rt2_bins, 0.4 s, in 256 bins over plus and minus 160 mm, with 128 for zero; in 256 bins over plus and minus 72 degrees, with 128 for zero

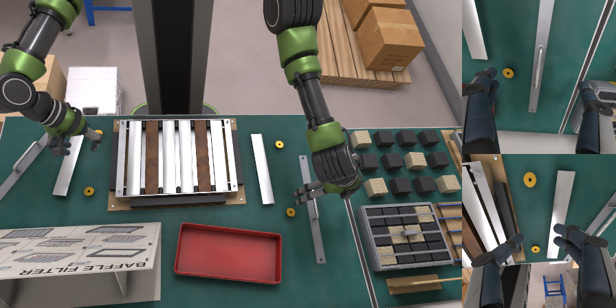R 372 -245 95, 1 0 -100, 0 -100 0, 46, tips 0 -32 145, 12 31 146, -12 31 147. L 528 395 79, 0 -1 -100, -1 100 -1, 126, tips 0 75 145, 12 -73 147, -12 -73 147. Base. Camera 787 3 877, -44 16 -88, 9 99 14

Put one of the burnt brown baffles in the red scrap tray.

0 128 128 128 128 128 128 161 128 128 128 128 128 128 128 128 128 124 108 129 128 128 159 45 128 115 128 128 141 128 128 140 128 128 128 128
